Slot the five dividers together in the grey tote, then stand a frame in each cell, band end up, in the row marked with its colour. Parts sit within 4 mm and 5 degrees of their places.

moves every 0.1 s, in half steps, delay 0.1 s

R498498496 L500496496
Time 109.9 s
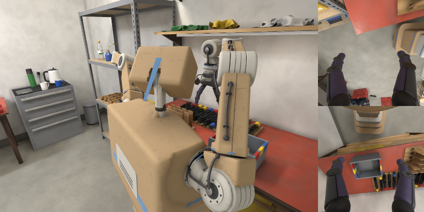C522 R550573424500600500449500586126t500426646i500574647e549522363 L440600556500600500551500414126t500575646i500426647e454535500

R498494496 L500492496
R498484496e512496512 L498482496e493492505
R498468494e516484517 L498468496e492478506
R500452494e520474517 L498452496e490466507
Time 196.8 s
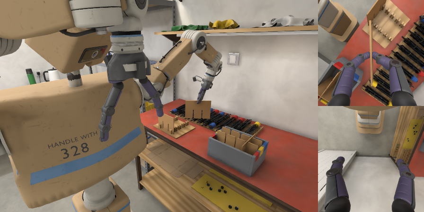C522 R486543336500600500573500568126t500426646i500574647e429494322 L559598501467594503509499600000t500508645i500494646e537508457

L572472413498458496500
L569474412500460496500
L568474410499458498500
L566476409499458498500
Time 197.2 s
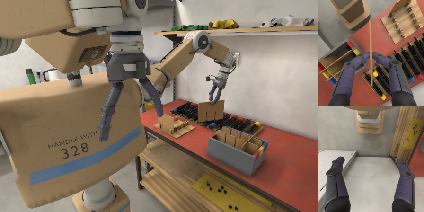C522 R486543336500600500573500568126t500426646i500574647e429494322 L574593483470595494479499598000t500508645i500494646e540509453

L563478408498460501500
L562480406498460501500
L562482404496460502500
L555484409496462502500
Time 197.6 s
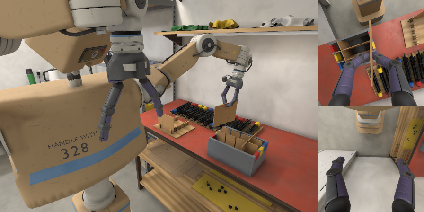C522 R486543336500600500573500568126t500426646i500574647e429494323 L588589464472595486452499588000t500508645i500494646e546513447

L544488425496468502500
L529492446496476502500
L512494473
L501496491
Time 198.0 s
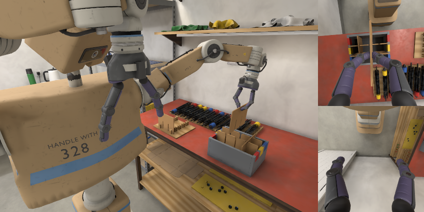C522 R486543336500600500573500568126t500426646i500574647e429494323 L598587448474594479433499575000t500508645i500494646e551519441

hold
hold
hold
hold
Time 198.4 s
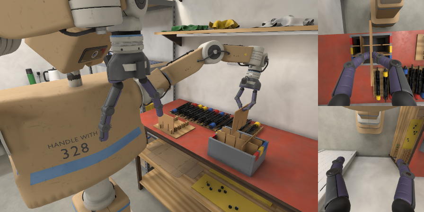C522 R486543336500600500573500568126t500426646i500574647e429494323 L599587447475594477432500574000t500508645i500494646e551519441

hold
L493496499
hold
hold
hold
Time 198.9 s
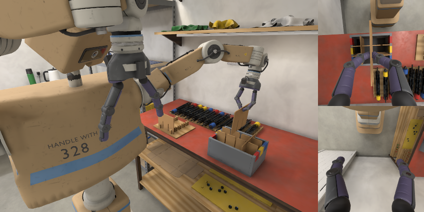C522 R486543336500600500573500568126t500426646i500574647e429494323 L598587446475594477432500574000t500508645i500494646e551519441

L495512498500498494500
L491526495502496488500
L489532494502498488500
L489528494502498490500
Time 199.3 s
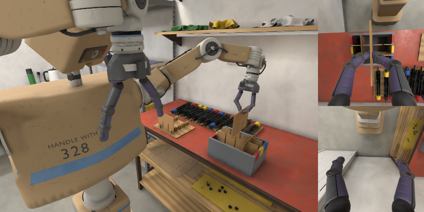C522 R486543336500600500573500568126t500426646i500574647e429494323 L598591446480595478431502573000t500508645i500494646e549517443

L492528497
L495526498
L496524502
L496522502
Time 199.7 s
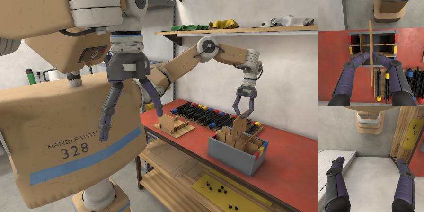C522 R486543336500600500573500568126t500426646i500574647e429494323 L598597445483596478431504572000t500508645i500494646e548517448

L496516500
L495512498
L491508495
L489506494
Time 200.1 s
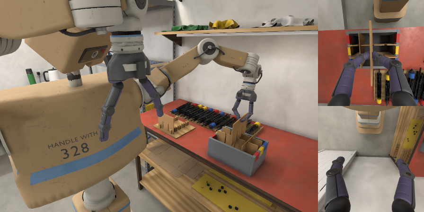C522 R486543336500600500573500568126t500426646i500574647e429494323 L598601445483596478431504572000t500508645i500494646e548519449

L491506495
L493512499
L497518503498500501500
L500526504497500503500
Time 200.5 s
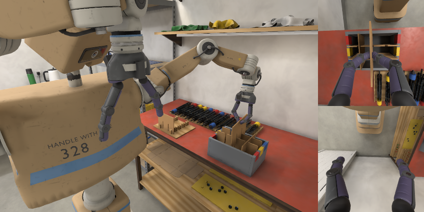C522 R486543336500600500573500568126t500426646i500574647e429494323 L597604445483596478431504572000t500508645i500494646e548519450

L502532506496500506500
L503536507494500507500
L503538507
L500542506496500502500
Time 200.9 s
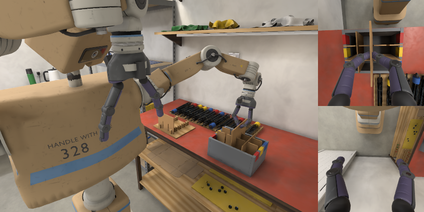C522 R486543336500600500573500568126t500426646i500574647e429494323 L598611446479594475431503572000t500508645i500494646e552526449

L497546503496500502500
L496548502
L496546500
L496536500
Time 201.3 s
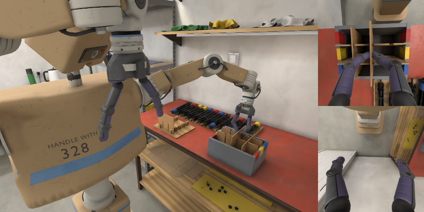C522 R486543336500600500573500568126t500426646i500574647e429494323 L599621446477594474431504572000t500508645i500494646e554534449

L496526500
L496516500
L496506500
hold
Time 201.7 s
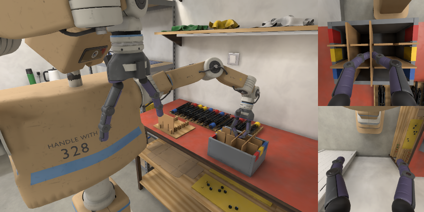C522 R486543336500600500573500568126t500426646i500574647e429494323 L599627446477594474431504572000t500508645i500494646e555538450

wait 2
Lt500491496i500515493
L496496500t500499500i500501500
L496494500t500502500i500498500
Lt500504500i500496500
L496494500t500506499i500494499
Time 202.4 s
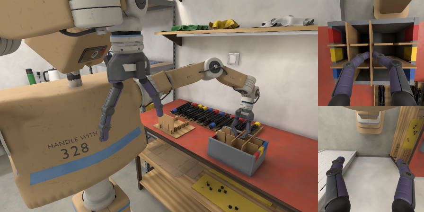C522 R486543336500600500573500568126t500426646i500574647e429494323 L599626446478594473431504572002t500510646i500491647e555538450

L494488500t500506500i500494499
L493468505500502500500t500502501i500496500
L492448512498506501500t500500501
L480440524495514504500
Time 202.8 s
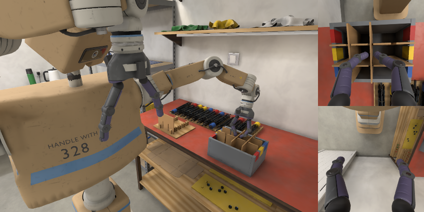C522 R486543336500600500573500568126t500426646i500574647e429494323 L599623447477594474431504573012t500515646i500486646e555537450

L461444536493526509500
L438454554491542515500
L421462570490554517500
L409474582493562518500
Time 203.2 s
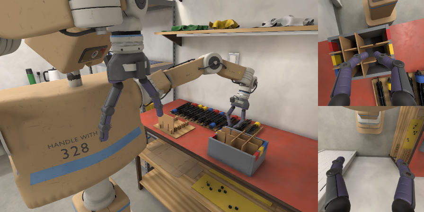C522 R486543336500600500573500568126t500426646i500574647e429494323 L591613456465590475448504585012t500515646i500485646e553532450

L403484589495570519500
L404500592498572516500
L408512595501570513500
L409522599503570507500
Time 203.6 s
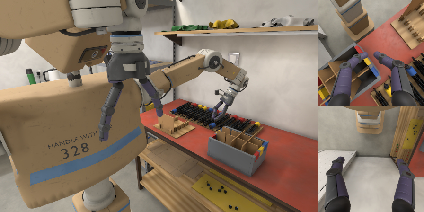C522 R486543336500600500573500568126t500426646i500574647e429494323 L572611475448585493492504600012t500515646i500485646e552528449

L410526596504568505500
L406524590503564503500e503484471
L395520586503560501500
L388512573501550497500
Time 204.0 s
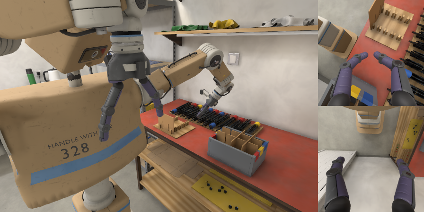C522 R486543336500600500573500568126t500426646i500574647e429494322 L554617495447583518537503593012t500515646i500485646e552523445

L379506568500544496500
L376500561500538494500
L374496556499534492500e488488518
L377492548499528492500e488496527
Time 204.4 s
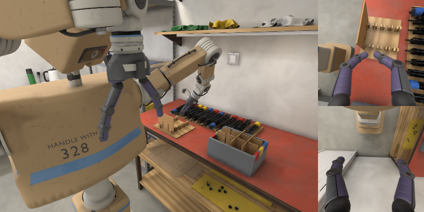C522 R486543336500600500573500568126t500426646i500574647e429494322 L530618509458585532563502578012t500515646i500485646e550518445

L383490541497522493500
L398490532498518494500
L424492526498512496500
L456494514499506498500
